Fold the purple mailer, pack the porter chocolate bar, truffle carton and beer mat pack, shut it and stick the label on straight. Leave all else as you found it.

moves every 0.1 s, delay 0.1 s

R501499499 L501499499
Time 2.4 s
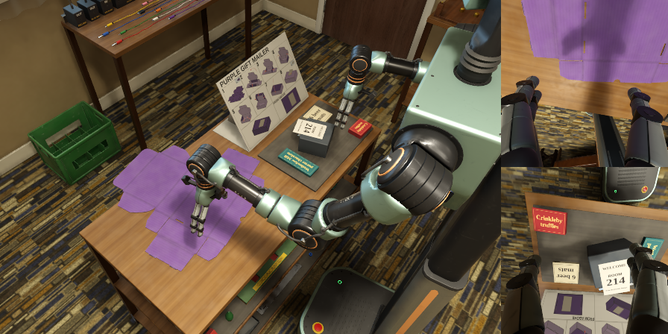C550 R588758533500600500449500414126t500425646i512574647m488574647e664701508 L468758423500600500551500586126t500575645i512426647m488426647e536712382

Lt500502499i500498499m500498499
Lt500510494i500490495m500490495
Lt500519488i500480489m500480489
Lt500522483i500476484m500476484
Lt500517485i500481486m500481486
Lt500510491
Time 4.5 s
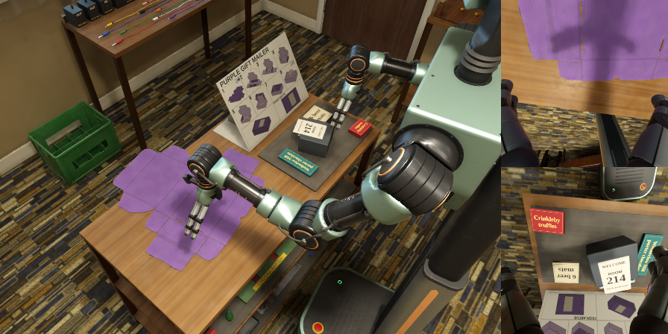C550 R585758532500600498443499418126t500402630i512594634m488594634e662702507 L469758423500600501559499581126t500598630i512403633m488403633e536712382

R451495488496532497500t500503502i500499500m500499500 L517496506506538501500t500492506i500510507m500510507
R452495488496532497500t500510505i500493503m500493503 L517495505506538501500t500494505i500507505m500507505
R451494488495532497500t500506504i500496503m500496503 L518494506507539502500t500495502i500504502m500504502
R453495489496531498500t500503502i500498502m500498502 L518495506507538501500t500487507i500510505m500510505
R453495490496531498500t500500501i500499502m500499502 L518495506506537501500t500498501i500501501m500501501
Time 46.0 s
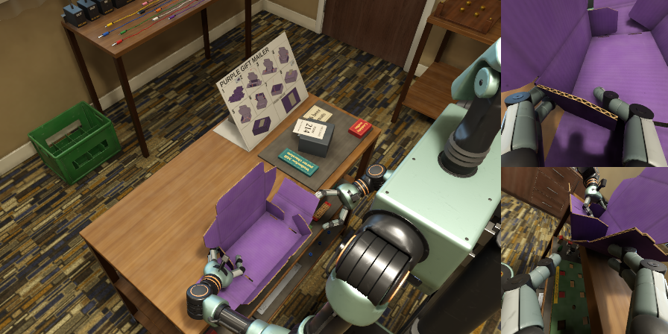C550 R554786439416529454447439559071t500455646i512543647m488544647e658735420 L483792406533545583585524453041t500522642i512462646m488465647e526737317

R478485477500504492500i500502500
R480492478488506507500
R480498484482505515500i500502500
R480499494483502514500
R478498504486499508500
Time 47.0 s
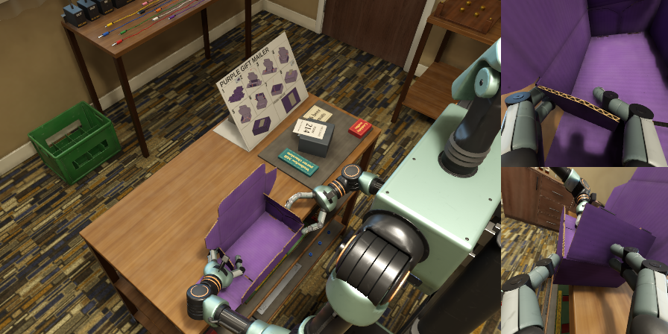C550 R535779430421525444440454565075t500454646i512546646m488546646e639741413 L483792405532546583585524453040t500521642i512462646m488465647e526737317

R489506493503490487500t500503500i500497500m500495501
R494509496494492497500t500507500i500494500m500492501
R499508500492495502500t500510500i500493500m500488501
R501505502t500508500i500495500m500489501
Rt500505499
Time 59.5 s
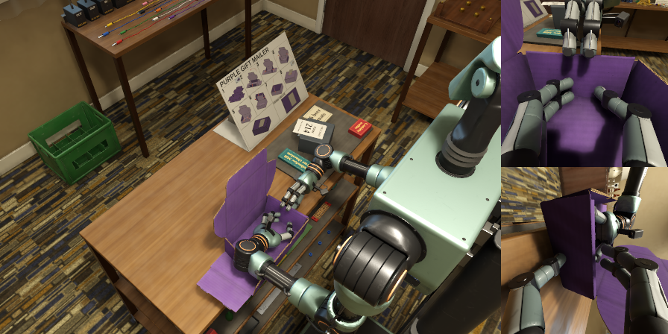C550 R529783443440526424483404480052t500463646i512532647m488532647e618740436 L525789434551542575583501444029t500523645i512476647m488477647e551741339

Rt500505500i500495500m500495500
R496499493499501500500t500513500i500487500m500488500 Lt500505502
R496500493501501499500m500487500 Li500505500
R496501493t500513500i500493500m500494500 Lt500505502
R496502494t500514499i500494500m500494500 L507502504
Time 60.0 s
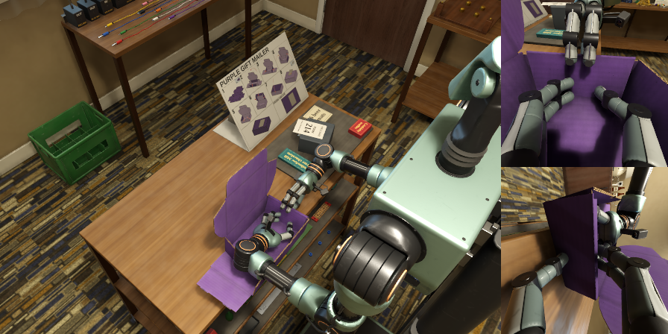C550 R529784443441531426480405477037t500467647i512521647m488521647e619740435 L525789434551542575582501443030t500523645i512477647m488477647e551741339

R496504494498500502500t500507498i500496499m500495499 L506502503
R496505494t500518494i500487495m500486495 L505503502t500506502i500505500
R496505494497500502500t500527489i500479491m500477491 L504503500
R496506494496500503500t500531487i500476490m500474489 L502504499
Rt500531487i500476490 L502504499
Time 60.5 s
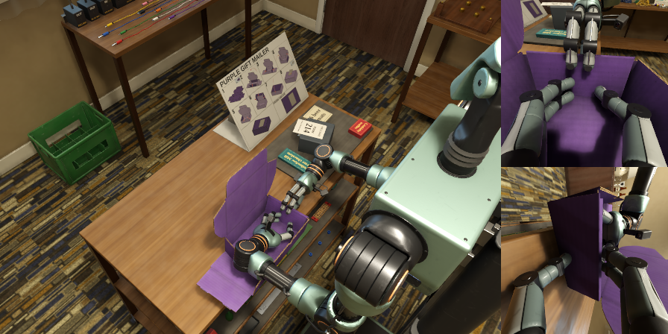C550 R529785443441531426480405476030t500473645i512519646m488520647e618740436 L525789434551542575582501443029t500524646i512479647m488477647e551741339

hold
Rt500528489 Lt500505501i500500499
Rt500526489 Li500499500
Rt500523491i500477491m500476490 Li500497500
R499503496497498502500t500518494i500481493m500480492 L501501502500498500500t500503501i500496500
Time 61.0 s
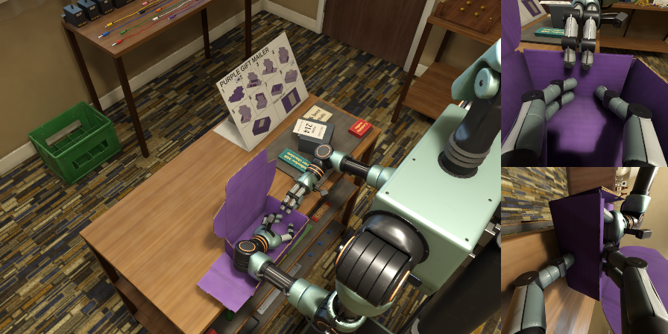C550 R529786443441532426480405475027t500476643i512520647m488521647e618740435 L525789433552542574582500443029t500525646i512481646m488477647e550741339

R500502498499496499500t500515496i500484494m500482494 L501500502500496500500
R502500500501495498500t500512497i500486495m500485495 L501499501500495500500
R504498501502496498500t500510498i500488496m500487496 L502499501500495500500t500501500
R504495501501498499500t500507499i500489497m500489497 L501499499
R504493500t500504499i500492497m500491497 L498499496t500498499
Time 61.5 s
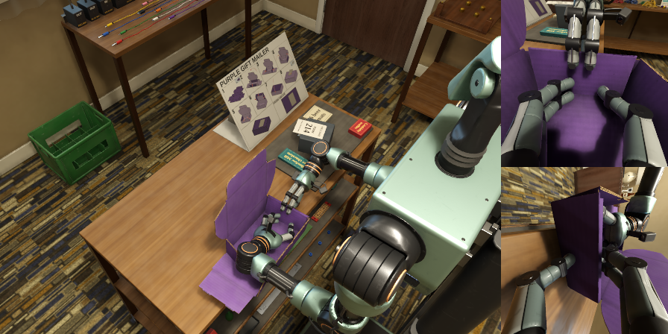C550 R529785443447539425477408468024t500478643i512518647m488519647e617740436 L525789434548542577585500448034t500528647i512477646m488477647e553742338

R502491500t500502500i500495498m500495498 L496499493t500497499
R500490499t500501500i500498499m500498499 L496499492t500497499
Rt500501500i500499499m500499499
hold
Lt500499500
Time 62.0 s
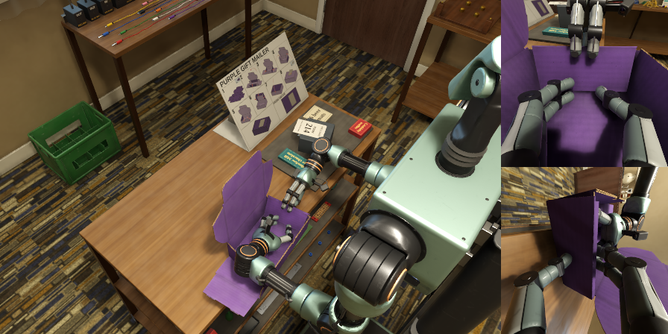C550 R530782443447539424477408469029t500473645i512518647m488519647e618740435 L523789431547542578585500448031t500525645i512477646m488477647e553742335

Rt500507498i500497499m500497499
R501499500500501500500t500510498i500495499m500495499 Lt500499500
R501499500500504500500t500510497i500495498 L498500501500504500500t500499500
R501499500500509500500t500510498i500494498m500494498 L496500503500509500500
R500500500499511500500t500506498i500495498 L494500504500511500500
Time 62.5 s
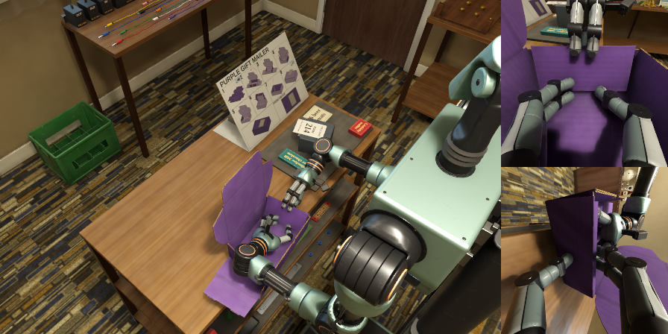C550 R530782443444539427476408470027t500475644i512518647m488519647e619740435 L523789432550542576583500445030t500524645i512477646m488477647e552742336

R500500500499511501500t500504499i500496499m500496498 L495500504500511500500
R501500499499507501500t500502500i500498499m500497499 L497499502
Rt500501500 L499499501t500500501m500501500
Rm500497499
Rt500501500
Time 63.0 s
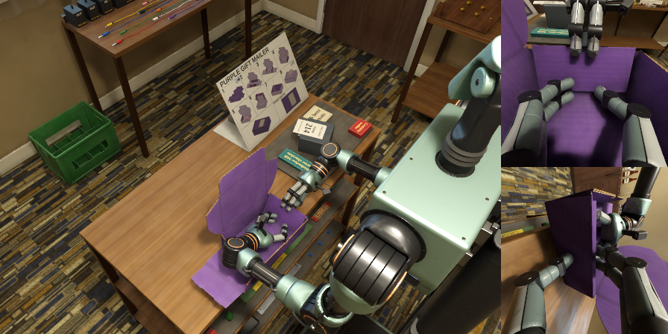C550 R530782444436539434472408473028t500474644i512519647m488519647e625741431 L521789433559542569576500435029t500523646i512477646m488477647e543741342

Ri500498500
Rt500502500 L501499500
R501499499 Lt500501500
R502499498 L502500500
Rt500501500i500499499m500498499
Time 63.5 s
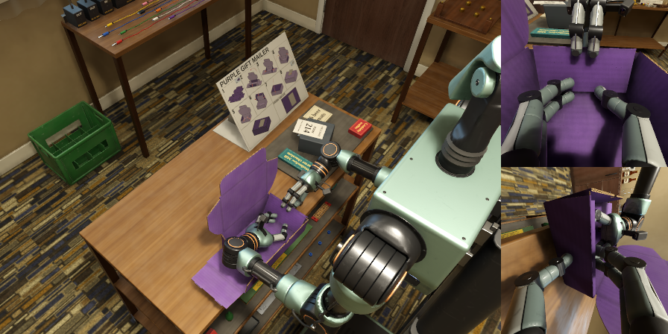C550 R530782444436538434473408473028t500474645i512518647m488519647e625741431 L521789433559542569576500435029t500524646i512477646m488477647e543741342

hold
Lt500500499
hold
R501499499t500501500i500499500m500499500 L501499500
R502498499499499501500t500501500i500499500 L503498499500499500500
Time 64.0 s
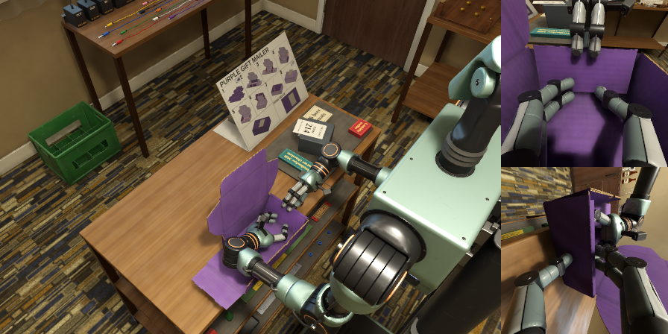C550 R530782443436538434473408473029t500473645i512519647m488520647e625741431 L521789433559542569576500435030t500524645i512477646m488477647e543741342

R504497500498497502500t500499500i500501500m500501500 L505498498500497500500
R504497500498496502500t500498500i500502500m500502500 L507499498500496500500
R504497500498497502500t500497500i500504500m500504500 L506499498500497500500m500499500
Rt500494500i500508500m500508500
Rt500493500i500510499m500509499 Lt500500501
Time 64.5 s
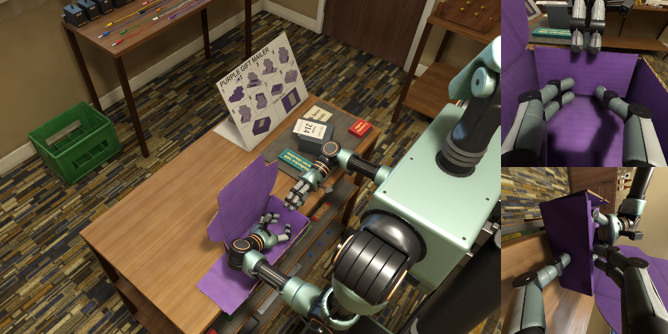C550 R532782443438535430476406475036t500470645i512522647m488523648e625741433 L523789433556542572579500439030t500524645i512477646m488477647e547741340

Rt500494500
Rt500498500
Rt500501500
Rt500503500 Lt500501500
Rt500504500 L501500499
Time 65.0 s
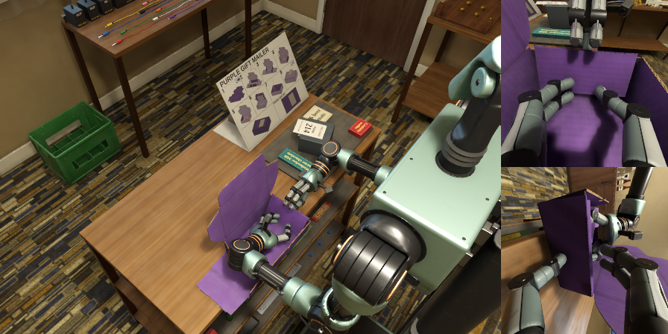C550 R532781443438535430476406475049t500464645i512531646m488531647e625741433 L523789433556542572579500439030t500524646i512477646m488477647e547741340

hold
hold
Rt500502500
hold
Rt500503500i500498500m500497500
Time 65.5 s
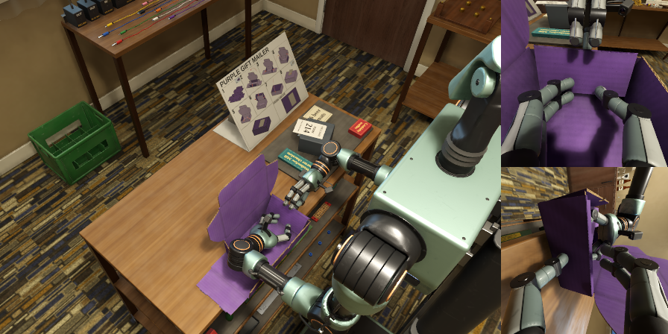C550 R532782444438535430476406475047t500467645i512531646m488531647e625741433 L523789432556542572579500439030t500524645i512477646m488477647e547741340

R502499501501498500500t500505500i500496500m500495500 L505501502500498501500
R504498504502496500500m500495500 L510502506500496501500
R501498501500497501500t500505500i500496500m500495500 L510502506
R497499494498500502500t500505500i500496500m500495500 L507502502
R494499489497501503500t500505500i500496500 L505501499500501500500
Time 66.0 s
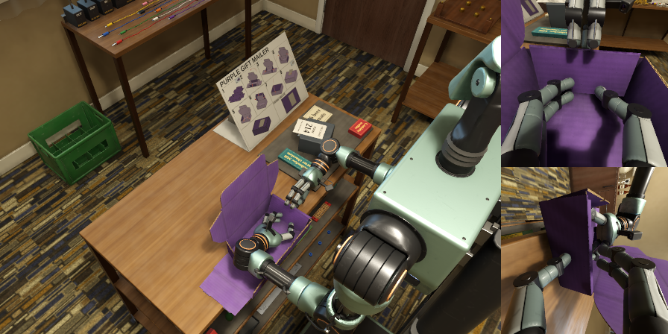C550 R532781444440535428478406473037t500471645i512527646m488525647e624741435 L526790434553543573581500441030t500524645i512477646m488477647e551741340

R493498488498502502500t500505500i500496500 L504500498
R492497487498502502500t500507498m500496499 L504498499501502500500
R491497487497502503500t500516495i500491498m500490497 L506498501
R492497489t500525491i500485495m500484494 L507497503i500502501
R492497491 L507498504500501499500t500502501
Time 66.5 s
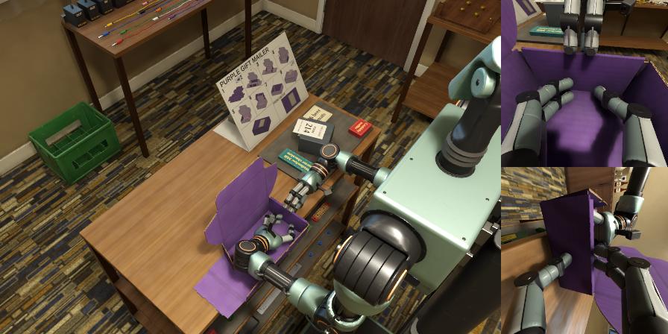C550 R530781441438532429479405476026t500476644i512519645m488519645e624741431 L526790433554543573580501440030t500523645i512476645m488477647e551741339

R494498492t500518495i500491497m500489497
Rt500512497i500495498m500493498 Li500502502
Rt500506500i500499500m500496500
Rt500501501i500502501m500500501 L507497506t500502501
Rt500500501i500503501 Lt500502501
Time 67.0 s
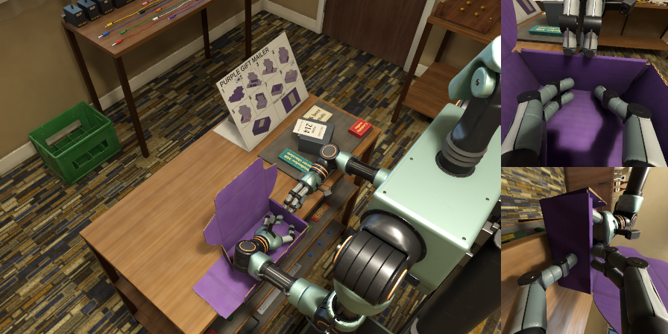C550 R530781440437532429479405476020t500481643i512518645m488517645e624741431 L526790432554543572580500440030t500524645i512477646m488477647e551741339

Rt500501501i500501501m500498500 L507497506i500501502
R495501493 L507498505
R495504493i500499500 L506498505
R495508494 L505498504t500503501i500501502
R495511494498500502500 L504498503
